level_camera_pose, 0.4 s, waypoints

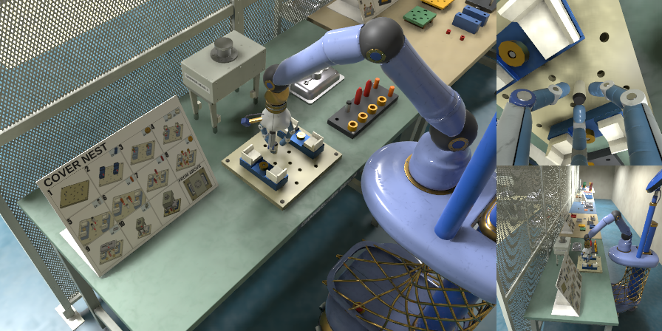R 84 1089 1011, 2 100 -1, 25 0 97, 30, tips 0 -23 146, 20 11 146, -20 12 147. Base. Camera 1146, 0 76 65, 100 0 0
R521772503502600499525500597030t500500500i500500500m500500500 B500500500

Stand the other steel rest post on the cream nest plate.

R523764505502600499525500597029
